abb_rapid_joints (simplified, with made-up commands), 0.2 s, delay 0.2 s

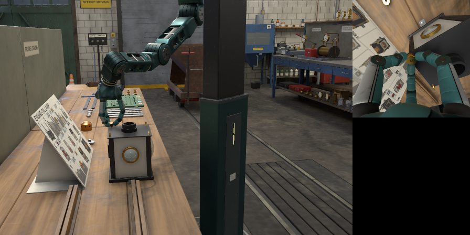R joints -103 55 39 -38 -108 -75, 26 538 187, 0 0 -100, -99 17 0, 19, tips 0 -18 151, 16 9 151, -15 9 151. Torso joints 786. Base. Camera -1067 1308 517, 67 -70 -23, -72 -69 -1
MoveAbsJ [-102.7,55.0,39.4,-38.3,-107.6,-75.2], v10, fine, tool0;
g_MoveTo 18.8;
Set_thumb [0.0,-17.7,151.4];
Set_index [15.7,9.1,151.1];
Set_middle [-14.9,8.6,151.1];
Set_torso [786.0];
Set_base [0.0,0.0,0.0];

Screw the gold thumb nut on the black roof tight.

MoveAbsJ [-102.9,53.1,43.7,-39.5,-106.4,-81.1], v100, fine, tool0;
g_MoveTo 20.9;
Set_thumb [0.0,-18.7,151.4];
Set_index [17.1,9.8,151.4];
Set_middle [-16.1,9.2,151.3];
